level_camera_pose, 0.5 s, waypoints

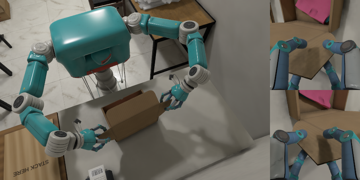R -165 734 166, 56 78 27, 81 -45 -36, 41, tips 0 -28 123, 28 0 123, 0 27 123, -28 0 123. L 133 738 322, -54 79 -28, 19 43 88, 42, tips 0 27 123, 28 0 123, 0 -28 124, -28 0 123. Base. Camera 944, -3 88 48, 100 3 0
R459684291556578527581455464041t500500500i500500500m500500500r500500500 L533685331446579472519543588042t500500500i500500500m500500500r500500500 B500500500

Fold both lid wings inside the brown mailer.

R459683291556578527581455464025t500510500i494500500m500493500r507500500 L533684331446579472519543588021t500490500i490500500m500510499r508500500 B500500499
